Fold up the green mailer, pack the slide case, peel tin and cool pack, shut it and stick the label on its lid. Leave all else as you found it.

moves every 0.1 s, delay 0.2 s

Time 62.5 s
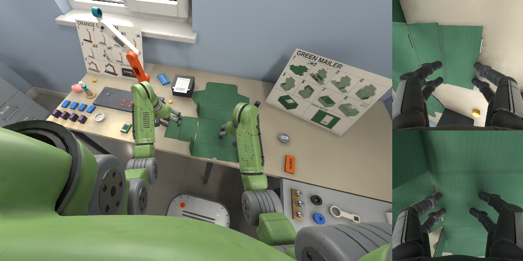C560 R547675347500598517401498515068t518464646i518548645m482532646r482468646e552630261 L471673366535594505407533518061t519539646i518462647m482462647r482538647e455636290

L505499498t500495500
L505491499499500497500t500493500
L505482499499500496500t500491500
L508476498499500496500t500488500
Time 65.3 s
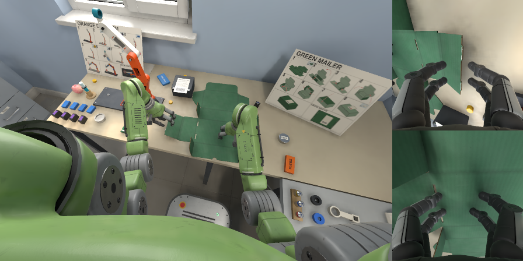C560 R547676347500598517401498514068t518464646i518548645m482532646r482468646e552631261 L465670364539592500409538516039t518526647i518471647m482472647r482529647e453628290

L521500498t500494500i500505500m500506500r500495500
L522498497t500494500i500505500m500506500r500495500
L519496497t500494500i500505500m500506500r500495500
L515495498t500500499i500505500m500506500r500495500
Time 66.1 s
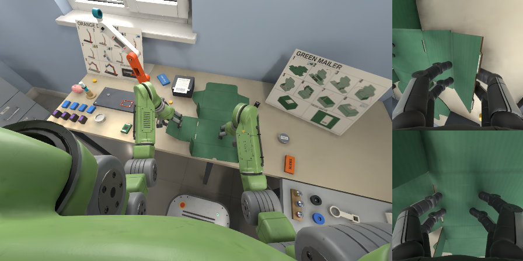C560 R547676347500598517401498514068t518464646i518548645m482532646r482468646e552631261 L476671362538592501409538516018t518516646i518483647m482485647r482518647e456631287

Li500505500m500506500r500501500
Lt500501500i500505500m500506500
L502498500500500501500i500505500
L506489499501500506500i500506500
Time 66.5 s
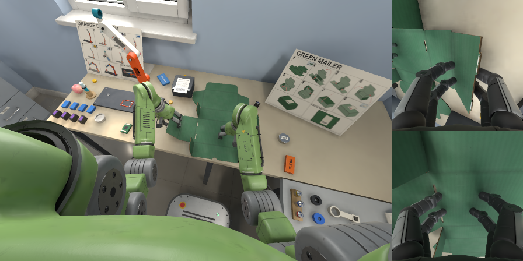C560 R547676347500598517401498514068t518464646i518548645m482532646r482468646e552631261 L476671362539592501409539516013t518517647i518488647m482492647r482517647e456630287

L511480499501499511500t500498499i500502499m500503499r500497499
L515476499502499513500t500488496i500513493m500515492r500483494
L517477498502499513500t500480491i500523485m500526483r500471486
L519479497502499513500t500477489i500528481m500529479r500467482
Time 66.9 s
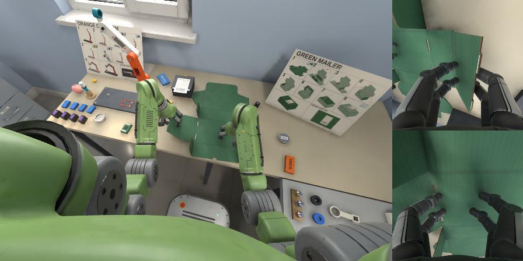C560 R547676347500598517401498514068t518464646i518547645m482532646r482468646e552631261 L478667362532595502406531516008t518518647i518494647m482496647r482519647e458629287

L520482497501499512500t500480490i500524484m500529479r500470483
L522484497501499511500i500523485r500471484
L523485497501499511500
L525488497501499511500
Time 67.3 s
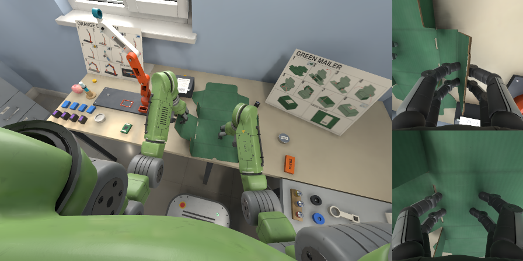C560 R547676347500598517401498514068t518464646i518548645m482532646r482468646e552631261 L485658361513599506402512515000t518512645i518500643m482500645r482513645e463624287

L524491497501499509500
L515495498501500505500
hold
L501501500
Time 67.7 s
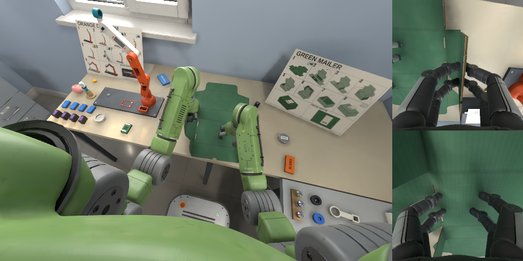C560 R547676347500598517401498514068t518464646i518548645m482532646r482468646e552631261 L494652360497600508401496515000t518512645i518500643m482500645r482512645e469619289

hold
Lt500486493i500516490m500522486r500480490
Lt500496499i500505498m500507497r500494498
Lt500501500i500499500m500499500r500501500
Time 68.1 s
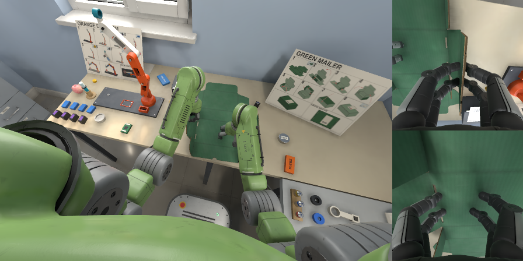C560 R547676347500598517401498514068t518464646i518548645m482532646r482468646e552631261 L495652359496600508401495515000t518512645i518500643m482500645r482512645e470618289

Lt500501500i500499500m500499500r500501500
Lt500502500i500498500m500499500r500501500
Lt500502500m500498500r500502500
Lt500506500i500491501m500491500r500506500
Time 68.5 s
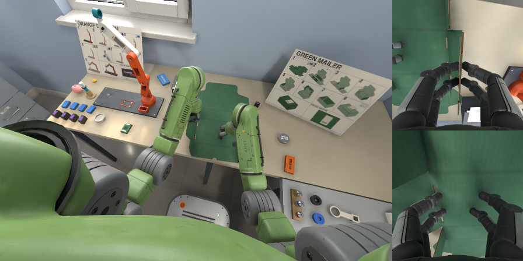C560 R547676347500598517401498514068t518464646i518548645m482532646r482468646e552631261 L496652359496600508401495515001t518515646i518498644m482498646r482515646e469619289

Lt500514500i500481502m500479500r500514500
Lt500521500i500475502m500474501r500521500
Li500478502m500477501r500523499
Lt500507501i500486501r500518499
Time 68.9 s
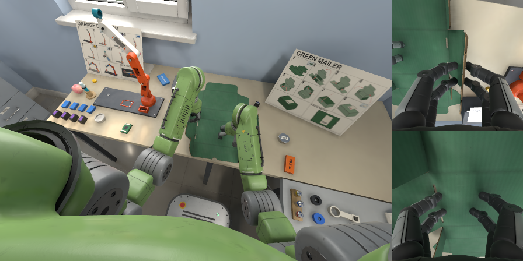C560 R547676347500598517401498514068t518464646i518548645m482532646r482468646e552631261 L496652359496600508401495515016t518522646i518490645m482490646r482521646e469619289

Lt500499500r500509499
L498498501t500497500i500497500r500496501
L492491502499500499500t500497500i500498500r500490501
L486482502499500498500r500490501
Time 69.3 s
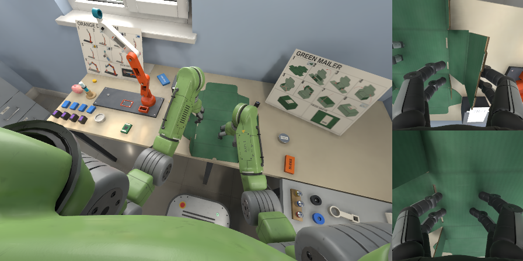C560 R547676347500598517401498514068t518464646i518548645m482532646r482468646e552631261 L495652359496600508401495515052t518537647i518469647m482468647r482544645e469619289

L484472502499500497500t500498500
R500511498 L488470498499500497500r500497500
R499502501e499504497 L496488482500500498500t500498500i500502500m500502500e492484480
R496493507 L503509464t500499500i500499500m500499500e491502465
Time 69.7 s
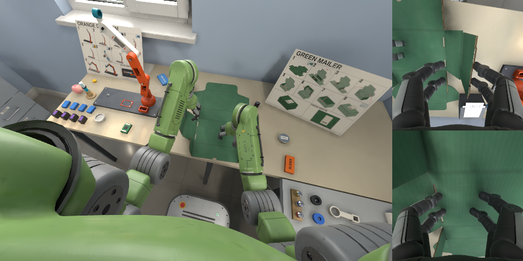C560 R547676347500598517401498514068t518464646i518548645m482532646r482468646e552631261 L491645360499600507401498515051t518535647i518467647m482467647r482535647e467614289

R489491520 L507519455i500499500
R484494528t500498500m500505500r500495500 L507519453i500499500m500499500
R488503521t500496500i500492500m500506500r500494500 L506520453499500500500
R494511510 L506521454e485513465
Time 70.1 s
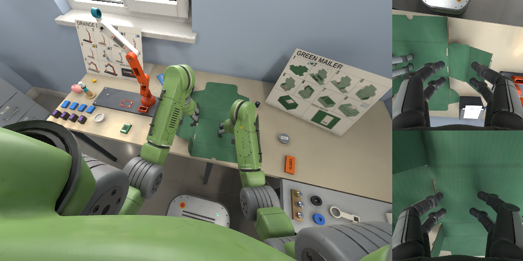C560 R545674350502599516401499515064t518466646i518546647m482532646r482468646e551630265 L491644347501600508401500515050t518533647i518467647m482467647r482533647e463613277

R498513503e500504502 L507522455e483510467
R501514500e500498497 L507523461e484510472
R502514499e500497495 L505526476e488512482
Rt500501501i500498502 L502529491
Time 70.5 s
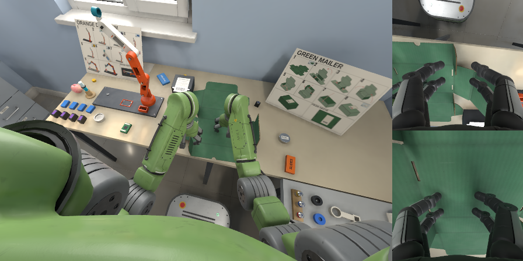C560 R542674357502599517401499515062t518462646i518540646m482538646r482462646e549629272 L494652328501600508401500515050t518533647i518467647m482467647r482533647e458618261

Ri500497502 L501530499
L501525501
L501515501
Ri500497502
